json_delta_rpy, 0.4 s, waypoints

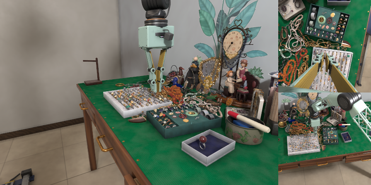R 823 482 103, 1 0 -100, -100 4 -1, 7. Camera 429 -107 286, 45 85 -28, 88 -47 -2

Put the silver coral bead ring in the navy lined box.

{"arm": {"position": {"x": -9.3, "y": -150.0, "z": 11.1}, "rotation": {"roll": -0.1, "pitch": 0.5, "yaw": 0.0}, "grip": 0.00}}
